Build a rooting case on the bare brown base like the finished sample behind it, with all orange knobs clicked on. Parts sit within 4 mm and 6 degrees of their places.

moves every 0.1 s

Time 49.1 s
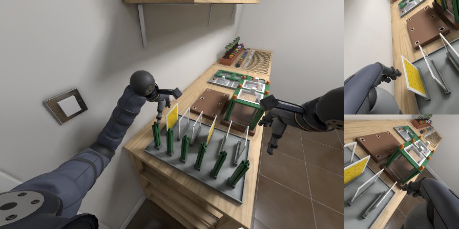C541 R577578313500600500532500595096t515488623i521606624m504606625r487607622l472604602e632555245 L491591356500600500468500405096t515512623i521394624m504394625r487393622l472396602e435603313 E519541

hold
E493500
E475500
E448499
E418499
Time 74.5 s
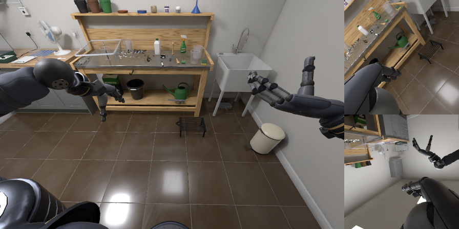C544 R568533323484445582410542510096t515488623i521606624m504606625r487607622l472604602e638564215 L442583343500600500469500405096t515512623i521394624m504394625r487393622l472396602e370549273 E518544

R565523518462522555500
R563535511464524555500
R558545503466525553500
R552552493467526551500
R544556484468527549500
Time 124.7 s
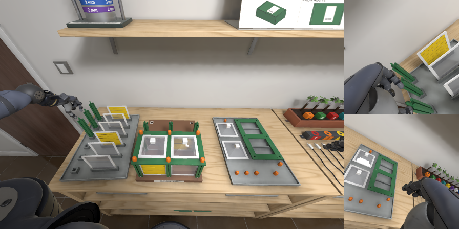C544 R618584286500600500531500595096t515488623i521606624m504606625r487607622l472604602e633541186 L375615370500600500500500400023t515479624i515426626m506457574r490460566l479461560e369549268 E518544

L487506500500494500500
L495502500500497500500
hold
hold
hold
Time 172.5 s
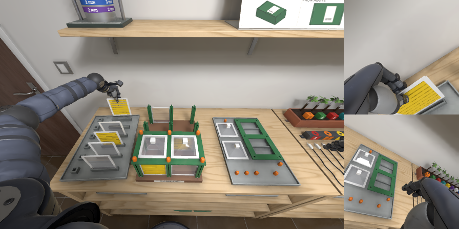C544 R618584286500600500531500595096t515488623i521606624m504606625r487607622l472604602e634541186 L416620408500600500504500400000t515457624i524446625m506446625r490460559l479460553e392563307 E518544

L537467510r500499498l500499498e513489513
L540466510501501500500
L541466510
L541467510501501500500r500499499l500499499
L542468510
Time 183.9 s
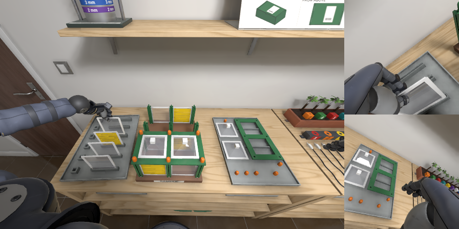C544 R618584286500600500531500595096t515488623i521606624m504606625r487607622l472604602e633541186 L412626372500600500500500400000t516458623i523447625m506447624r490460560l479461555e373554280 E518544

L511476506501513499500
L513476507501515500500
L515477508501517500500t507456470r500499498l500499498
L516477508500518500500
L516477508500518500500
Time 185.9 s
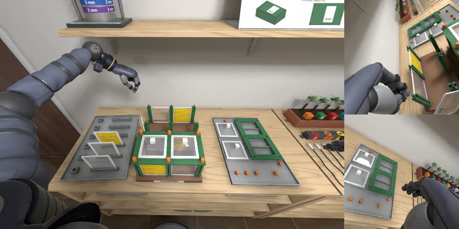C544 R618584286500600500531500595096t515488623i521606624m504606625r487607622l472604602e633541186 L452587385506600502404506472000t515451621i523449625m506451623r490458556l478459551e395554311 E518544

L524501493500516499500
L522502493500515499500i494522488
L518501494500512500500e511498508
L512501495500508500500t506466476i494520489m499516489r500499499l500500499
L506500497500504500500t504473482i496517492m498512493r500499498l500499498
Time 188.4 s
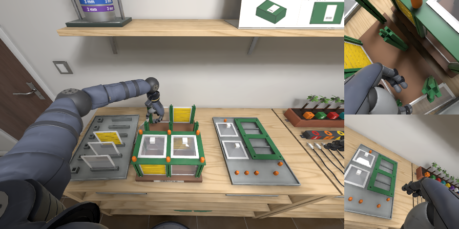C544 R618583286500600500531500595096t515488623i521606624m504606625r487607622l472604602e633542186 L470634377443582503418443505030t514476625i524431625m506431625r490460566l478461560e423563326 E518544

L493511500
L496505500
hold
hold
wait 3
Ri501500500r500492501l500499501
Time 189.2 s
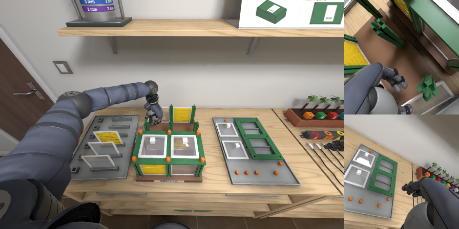C544 R618583286500600500531500595096t515488623i521606624m504606625r487607622l472604602e633542186 L468637377443582503418443505030t514476625i524431625m506431625r490460566l478461560e423564326 E518544

Ri502500500m501500500r500462496l502480507
Rm502500500r502437471l505448499
Ri502500500m502500500r502445450l507437471
Rr502472451l505457452
Rr501495472
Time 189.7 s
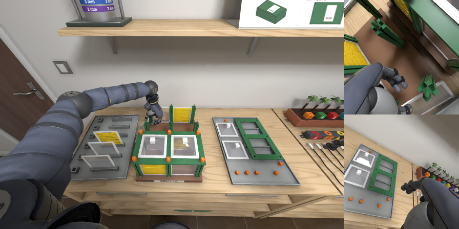C544 R618583286500600500531500595096t515488623i524605624m506606625r490540577l479538579e633542186 L468637377443582503418443505030t514476625i524431625m506431625r490460566l478461560e423564326 E518544

Rl501500484
Rr500501497l501500498
Rr500500498l501500498 L499502500t501498500
L497504500t502486496i499506498m500506498r500500499l501500499
L494507500t500496500i500503500m500503500r500500501l501500500
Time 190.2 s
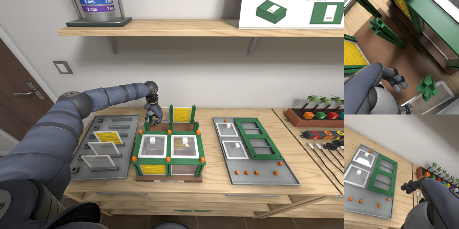C544 R618583286500600500531500595096t515488623i524605624m506606625r490540566l479538561e633542186 L468638377443582503418443505026t515472624i524432625m506432625r490460566l478461559e422565326 E518544

Rl500500499 L492510501t501488497i499505499m500505499r500500499l500500499
L490512501t502475490i498512497m499512496r500500498l500499498
L490513500t500499500i500501500m500501500r499500500l500499500
Rl500501499 L491512500t501490497i500506499m500506498r500500499l500500499
L493510501t498518506i501494502m500493503r500500502l500500501
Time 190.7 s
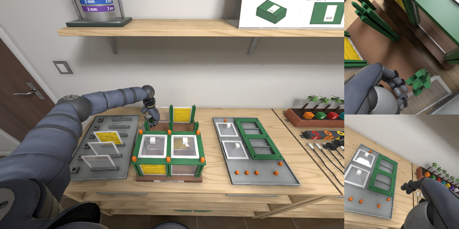C544 R618583286500600500531500595096t515488623i524605624m506606625r490540566l479539560e633542186 L463644378443582503418443505003t516458621i523439624m506439623r490460565l479460558e421568325 E518544

L494509500t499516504l500500501
L496508500t499518504
L497504501t500507501m500498501
Lt500501500
Lt500497499
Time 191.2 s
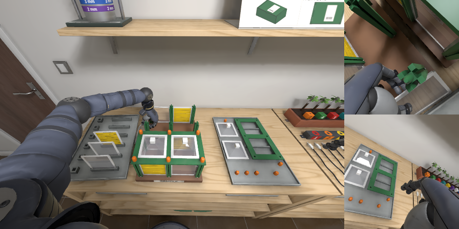C544 R618583286500600500531500595096t515488623i524605624m506606625r490540566l479539560e633542186 L461647378443582503418443505023t515473624i523436625m506435625r490460566l478460559e420569324 E518544

Lt500493500i500503500m500504500
Lt500494500m500505500
Li500504500m500505500
Lt500496500i500504500m500505500
Lt500496500m500505500
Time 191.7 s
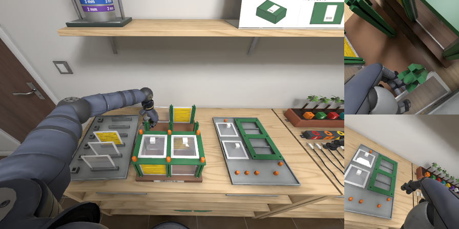C544 R618583286500600500531500595096t515488623i524605624m506606625r490540566l479539560e633542186 L461647378443582503418443505010t515466624i523440625m506441625r490460566l478460559e420569324 E518544

Lt500496500i500504500m500505500
Lt500496500i500504500m500505500
Lt500496500i500504500m500505500
Lt500496500i500504500m500505500
Lt499500500i500504501m500501500
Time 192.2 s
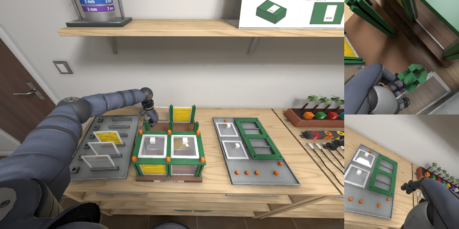C544 R618583286500600500531500595096t515488623i524605624m506606625r490540566l479539560e633542186 L461647378443582503418443505001t515462625i524446625m506447626r490460566l478460559e420569324 E518544

Li500504500m500500499
Lt502480492i498508496m499510494r500500499l501500499
Lt505461480i496516491m498519489r500500497l501500497
Lt509450466i495522486m498524484
Lt508453468r500500497
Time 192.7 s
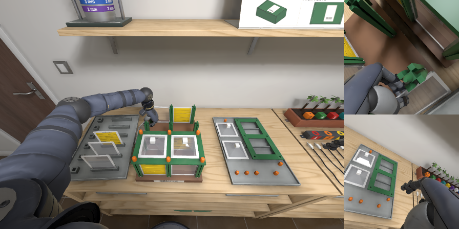C544 R618583286500600500531500595096t515488623i524605624m506606625r490540566l479539560e633542186 L461647378443582503418443505000t515459624i522447625m506448625r490460563l479460557e420569324 E518544

Lr500500497l500500498
Ll500500498
L498498500500499498500i496523487m497525483r500500497l500499498
Rt500504501i500493501m500496500 L496495500500499495500
Rt500512501i500485501m500488500 L493491500500500492500t508455469r500499497l500499498e485493495
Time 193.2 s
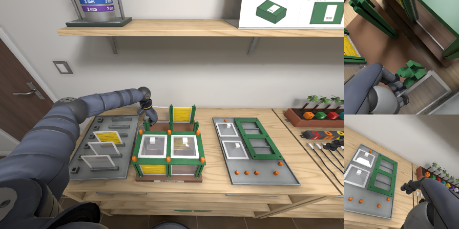C544 R618583286500600500531500595096t515490624i524601625m506604625r490540566l479539560e633542186 L460646378447585503415447504000t515459624i523447625m507448625r490460560l479460554e418569323 E518544

Rt500511501i500486501m500488500 L489489500500500490500e481492493
Rt500513500i500489500m500488500 L487485501500500488500e478496490
Rt500512500i500489500m500488500 L486482501499500487500r500499498l500499498
Rt500513500i500489500m500488500 L485480501499500486500
Rt500513500i500489500m500488500 L485478500499500486500
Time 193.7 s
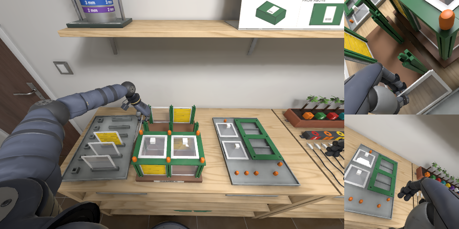C544 R618584286500600500531500595057t515510624i524581626m506584625r490540566l479539560e633541185 L453638378469595502405469505000t515459624i523447625m507448625r490458557l478458551e407567318 E518544

Rt500512500i500488500m500488500 L485476500499500486500r499499499
Rt500510500i500488500m500488500 L487474501499500488500
Rt500509500i500494500m500489500 L489471501499499491500
R499499501t500507500i500496500m500495500 L493468500499499493500
R493498504501500502500t500503500m500496500 L496466498498497496500
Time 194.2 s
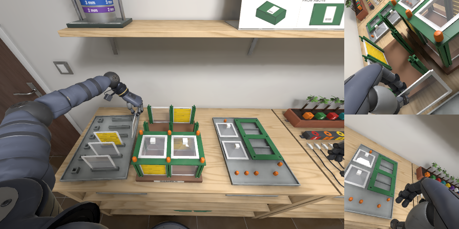C544 R617584287500600500531500595030t515524624i524569626m506569625r490540566l479539560e634542186 L449622378487599500401487504000t515459624i523447625m507448625r490458556l478458551e398564312 E518544

R484497507502500504500t499500500m500499500 L498466496497494497500
R473495512502501506500t500506499i499495499m500495499r500500499l500500499 L498467493495491497500e491486495
R464493517503501507500t500502500i500499500m500499500r501500500l501500500 L496469491493487497500
R458492521504501509500r500500501 L496471491492485496500
R454491522505501510500r500500501l500500501 L496472490492485495500
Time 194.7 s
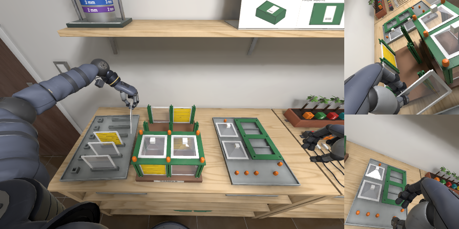C544 R599580295486599506533499595025t515527624i524566626m506567625r490540566l479539559e638558201 L447605373495599487402493484000t515459624i523447625m507448625r490458556l478458551e392557309 E518544

R453491522505501510500i500501500 L496472489492484495500
R453491521504501510500 L496471488491484496500
R453492520504501510500e491520555 L496472488491484496500
R453492520505501510500e488515551 L498473489492484495500
R453492521505501510500 L502474488493484494500
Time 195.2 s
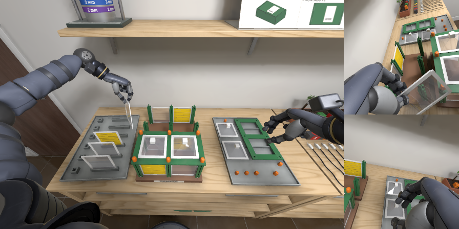C544 R575576306470594514535497594025t515527624i524567626m506567625r490540566l478539560e635572231 L446591367508596474409496458000t515459624i523447625m507448625r490458556l478458551e386554302 E518544

R453493521505501510500 L507476487493484494500
R453493520505501510500 L512479486494484493500
R453492520505501510500 L516481486495484492500
R453492521505501510500 L519485486495485492500
R453493521505502510500 L522488486495485492500
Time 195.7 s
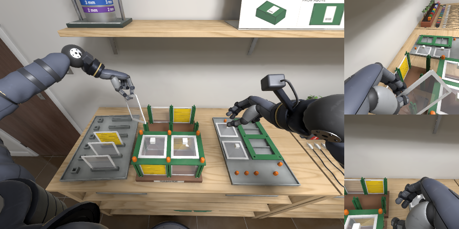C544 R546571319452584524538495592025t515527624i524567626m506567625r490540566l478539560e622579257 L455579359531590470427502431000t515459624i523447625m507448625r490458556l478458551e380552294 E518544

R453493520505502510500 L525492487496484491500
R453493520506501510500 L526493487497484491500
R453493520506501510500 L526494487497484491500
R453493520505501509500e466503528 L526494487497484491500
R456493519505501509500 L525495488497485492500
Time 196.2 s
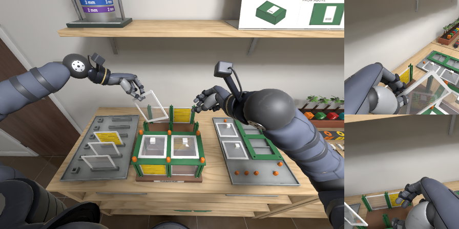C544 R519566331439572532541494591025t515527624i524567626m506567625r490540566l478539560e603583275 L470575352553582478452507413000t515459624i523447625m507448625r490458556l478458551e376552287 E518544

R460494517505501509500 L522496489497486493500
R469496513504501507500 L518497491497489494500
R479497509503501504500 L513497493498493495500
R490497504 L507498496499496497500
R497499501501500501500
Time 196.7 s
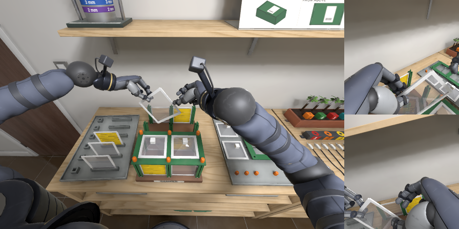C544 R507564336433565537543493590025t515527624i524567626m506567625r490540566l478539560e591584282 L478574349563576484466508406000t515459624i523447625m507448625r490458556l478458551e376552286 E518544

hold
hold
hold
Lt507456470i495522488m497525482
R499501501499500500500t500504499i500498499m500498499r500500499l501500499
